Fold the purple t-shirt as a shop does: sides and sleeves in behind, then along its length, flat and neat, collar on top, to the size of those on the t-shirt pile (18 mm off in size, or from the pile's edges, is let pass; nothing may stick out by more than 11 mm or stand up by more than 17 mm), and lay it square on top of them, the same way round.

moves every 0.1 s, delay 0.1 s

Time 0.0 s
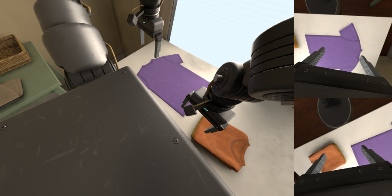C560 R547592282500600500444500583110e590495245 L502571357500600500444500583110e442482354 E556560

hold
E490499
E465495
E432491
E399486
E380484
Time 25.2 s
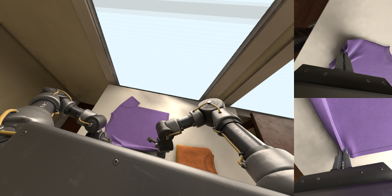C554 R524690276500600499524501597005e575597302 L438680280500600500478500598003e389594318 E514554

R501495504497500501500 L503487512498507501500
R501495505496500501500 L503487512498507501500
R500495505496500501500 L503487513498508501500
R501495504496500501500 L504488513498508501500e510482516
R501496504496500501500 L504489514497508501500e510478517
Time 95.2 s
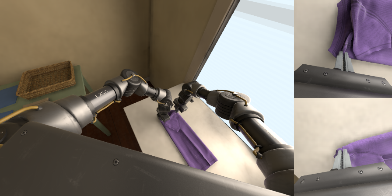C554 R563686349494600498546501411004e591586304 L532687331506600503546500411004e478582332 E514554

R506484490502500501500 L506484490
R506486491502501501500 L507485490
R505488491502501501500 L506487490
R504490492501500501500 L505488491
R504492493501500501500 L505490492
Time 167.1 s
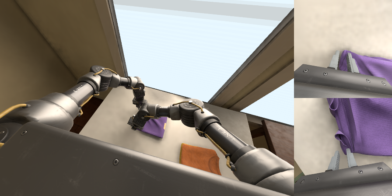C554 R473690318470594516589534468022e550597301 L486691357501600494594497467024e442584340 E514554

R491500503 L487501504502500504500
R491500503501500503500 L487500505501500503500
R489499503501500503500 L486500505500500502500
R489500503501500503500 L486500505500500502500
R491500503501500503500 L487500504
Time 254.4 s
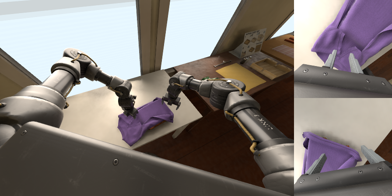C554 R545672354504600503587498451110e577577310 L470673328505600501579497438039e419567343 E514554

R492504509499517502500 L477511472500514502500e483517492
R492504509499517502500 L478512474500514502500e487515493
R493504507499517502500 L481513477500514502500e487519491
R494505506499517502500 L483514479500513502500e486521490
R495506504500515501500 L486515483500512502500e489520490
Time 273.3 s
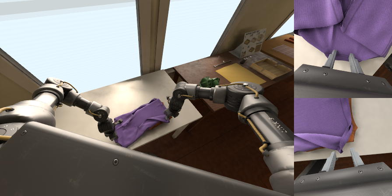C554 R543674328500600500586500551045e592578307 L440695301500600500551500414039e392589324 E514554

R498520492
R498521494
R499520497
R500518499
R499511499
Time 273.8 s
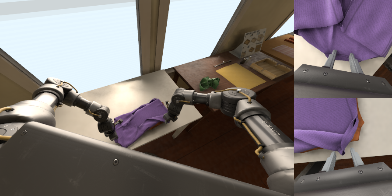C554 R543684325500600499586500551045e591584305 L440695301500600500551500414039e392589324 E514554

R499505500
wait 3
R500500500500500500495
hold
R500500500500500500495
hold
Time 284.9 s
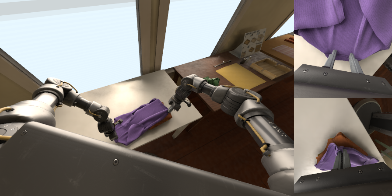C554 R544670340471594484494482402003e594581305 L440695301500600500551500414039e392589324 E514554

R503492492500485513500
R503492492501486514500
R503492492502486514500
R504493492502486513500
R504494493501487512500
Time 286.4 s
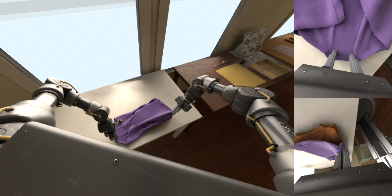C554 R548664333444577467544494411003e601579303 L440695301500600500551500414039e392589324 E514554

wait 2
L499496500500503501505
L500490501500505501500
L502485502500506500500
L503484502500507500500
L504486503500510500500
L504488504500513500500
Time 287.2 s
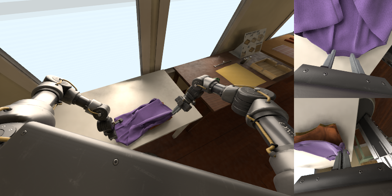C554 R548664333445577467544494411003e601579303 L441689302500600500544500410044e393585326 E514554

L505489505500515500500
L505490506500516500500e504494505
L506490506499517500500e502497502
L507491507499518500500e503497503
L507491507500519500500e506496505
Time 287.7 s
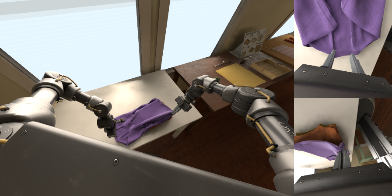C554 R548664333445577467544494410003e601579303 L443685304500600500520500402044e394583328 E514554

L508492508500519500500
L508493508500519500500
L508495509500520500500
L508497508500520500500
L508498508500520500500
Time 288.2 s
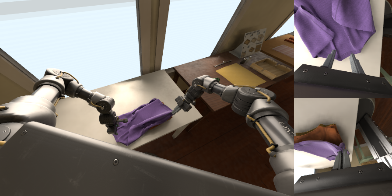C554 R548664333445577467544494411003e601579303 L446681308500600500488500401044e398580332 E514554

L507499508500520500500
L507500508500521500500
L507500508500521500500
L507500507500521500500
L507500507500520500500
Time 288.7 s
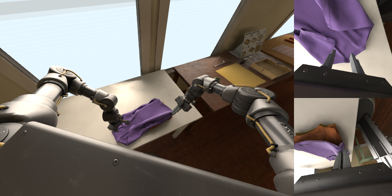C554 R548664333445577467544494410003e602579303 L450681312500600500456500410044e402579334 E514554

L507500507500519500500
L507500507500519500500
L506500506500518500500
L505500505500517500500e509495505
L505500505500516500500e509495505
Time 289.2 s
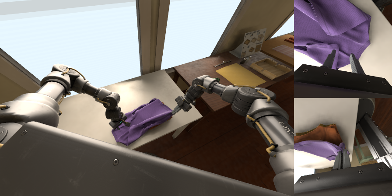C554 R548664333445577467544494411003e601579303 L453681315500600500430500428044e405578336 E514554

L505500505500515500500
L505500505500514500500
L504500504500512500500
L504500503500511500500
hold
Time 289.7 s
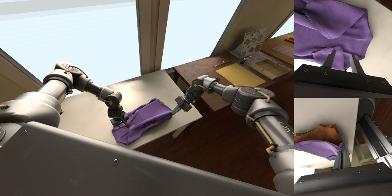C554 R548664333445577467544494411003e601579303 L455681317500600500416500446044e408577337 E514554

hold
hold
L502504501500500500511
L505509503
L507515503
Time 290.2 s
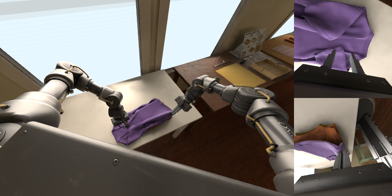C554 R548664333445577467544494410003e602579303 L456682318500600500414500450044e409578337 E514554

L507518503
L506520503
L504520502
L503518501
L501515500
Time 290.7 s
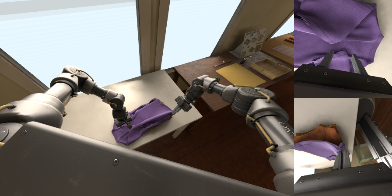C554 R548664333445577467544494410003e601579303 L459691319499600500414499450055e412584336 E514554

L501510500
hold
hold
hold
L500500500
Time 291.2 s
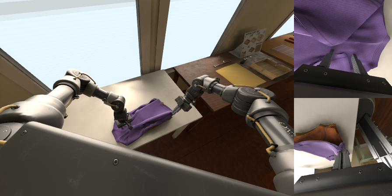C554 R548664333445577467544494410003e601579303 L459694319500600500414500450055e413585336 E514554

L502500501500500500495
L505500504500499499500
L507500505500499499495
L506500505500500500495
L504500503500500500500
L501500501500500500495
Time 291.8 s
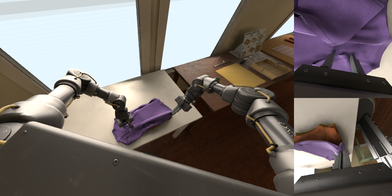C554 R548664333445577467544494411003e601579303 L461694321500600500414500449045e415585336 E514554

L500500500
L499500500500500500495
L500500500
L500500500500500500495
hold
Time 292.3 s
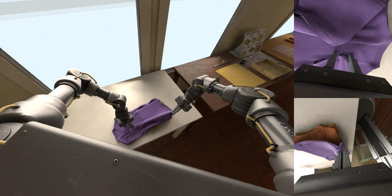C554 R548664333445577467544494410003e601579303 L461694321500600500414500449030e414585336 E514554

L500500500500500500497
hold
L500500500500500500495
L501500500
L502501501500500501495
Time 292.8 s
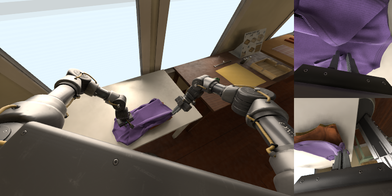C554 R548664333445577467544494410003e601579303 L461694321501600500414501449023e414585336 E514554

L503501502
L503500502500500500495
hold
hold
hold
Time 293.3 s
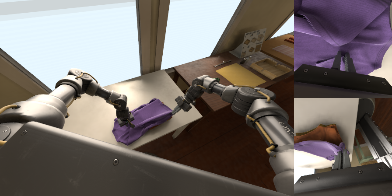C554 R548664333445577467544494410003e601579303 L462694322500600500414500449013e415585336 E514554

hold
hold
L500500500500500500496
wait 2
L500500500500500500497
hold
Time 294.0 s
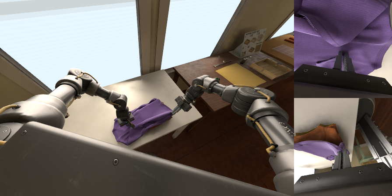C554 R548664333445577467544494410003e601579303 L462694322500600500414500449004e415585336 E514554

hold
hold
L500501499500500500497
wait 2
L500500500499500501504
hold
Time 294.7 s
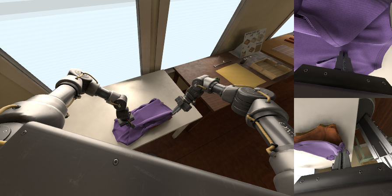C554 R548664333445577467544494410003e601579303 L463694322500600500414501449003e416586336 E514554

hold
hold
L499495500
L497490500
L495485501501501499500
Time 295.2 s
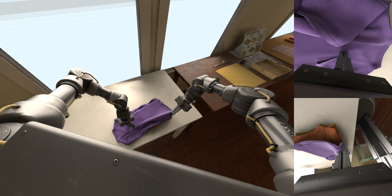C554 R548664333445577467544494410003e601579303 L462693322500600499414499449003e415584337 E514554

L493484503
L491485505
L490487506
L487490510
L484491514
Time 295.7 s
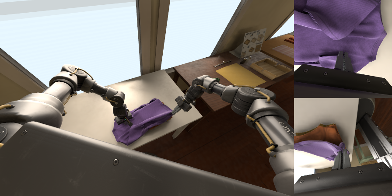C554 R548664333445577467544494410003e601579303 L459686324500600500414501450003e410579337 E514554

L483494517
L484496517
L487504514
L491511511
L494517507
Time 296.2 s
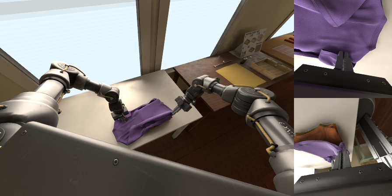C554 R548664333445577468544494410003e602579303 L452685331500600500414500450003e404576336 E514554

L497518504
L500516500
L503512496
L503507496
hold
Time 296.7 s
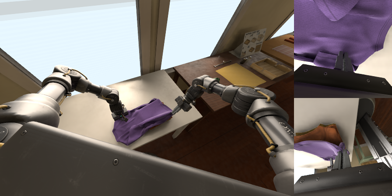C554 R548664333445577467544494410003e602579303 L451692331500600500414500450003e405581335 E514554

hold
hold
R500500500 L499499500500499501518
hold
L500498500
L501498499
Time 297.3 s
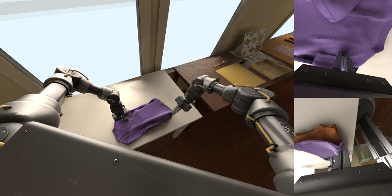C554 R548664333445577467544494410003e601579303 L451693331500600500414500449021e406581335 E514554

L501498499
hold
hold
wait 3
L500492499499500500530
L501485498
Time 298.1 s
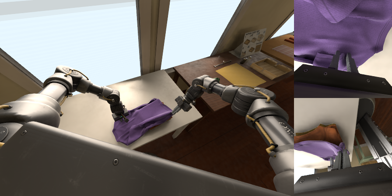C554 R548664333445577467544494410003e601579303 L451692331500600500414500449021e406580335 E514554

L504480496
L508481494e503489505
L515483490e510491507
L521485487e517495508
L526490484e523500508
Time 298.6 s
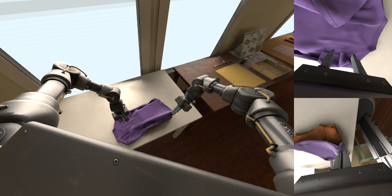C554 R548664333445577467544494410003e601579303 L455684328500600500414500449051e408576338 E514554

L527494484e526504507
L526499484e526506506
L523503484e525509504
L520506486e521510502
L516506489e518509501
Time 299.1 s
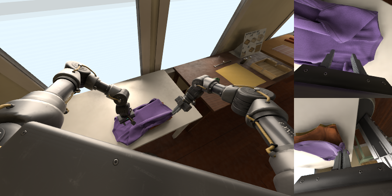C554 R548664333445577467544494411003e601579303 L467682321500600499414499449051e420579340 E514554

L510505493e511506500
L504502497e504503500
L501500499500500499500
hold
hold
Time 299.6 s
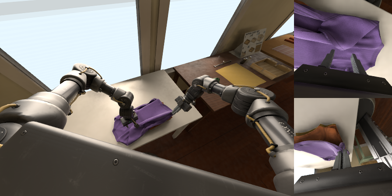C554 R548664333445577467544494411003e601579303 L470684319500600499414500449051e422581340 E514554

L500500500
L501503501500500500510
L502508501
L503514501
L503519501501501500500
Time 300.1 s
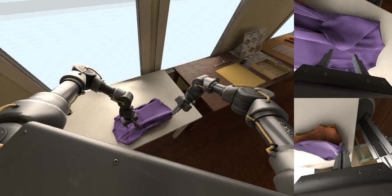C554 R548664333445577468544494410003e601579303 L471686319500600499414500449061e423582339 E514554

L503520501
L502519500
L502513499
L501507499500500500500
hold
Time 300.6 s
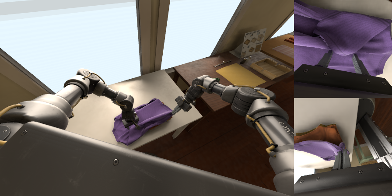C554 R548664333445577467544494410003e601579303 L472694319500600500414500450061e425588337 E514554

hold
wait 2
L501499499500500500495
hold
L502499498500499500495
L501500498500499500495
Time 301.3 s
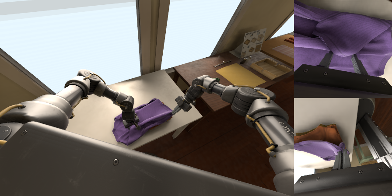C554 R548664333445577467544494410003e601579303 L472694319500600500414500449057e425588337 E514554

hold
L500500500500500500495
hold
L500500500500500500495
hold
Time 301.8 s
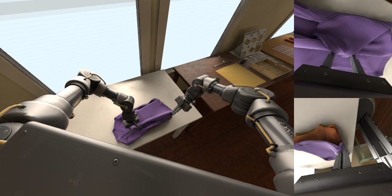C554 R548664333445577467544494411003e601579303 L472694318500600500414500449042e425588337 E514554

L500500500500500501495
hold
L500500500500501500495
hold
L499500499500500500495
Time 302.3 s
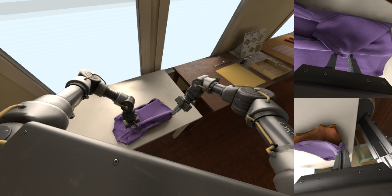C554 R548664333445577467544494411003e601579303 L472694318500600500414500450032e425588337 E514554

hold
L500499500500500500495
hold
L500500500500500500495
L500500500
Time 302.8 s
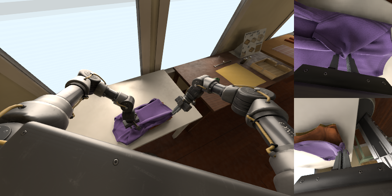C554 R548664333445577467544494410003e601579303 L472694318500600500414500449017e425588337 E514554

L500500500500500500495
hold
L500500500500500500496
hold
L500500500500500500497
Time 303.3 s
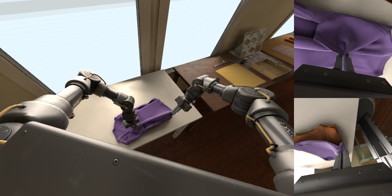C554 R548664333445577467544494410003e601579303 L472694318500600500414500449006e425588337 E514554

hold
hold
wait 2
L500493499500500500504
L499486498
L499480496
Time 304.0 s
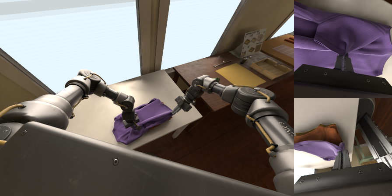C554 R548664333445577467544494410003e601579303 L472691318500600500414500449004e425586338 E514554

L499478493
L500476490
L499476487500500500500
L500478483
L500479481e509490505
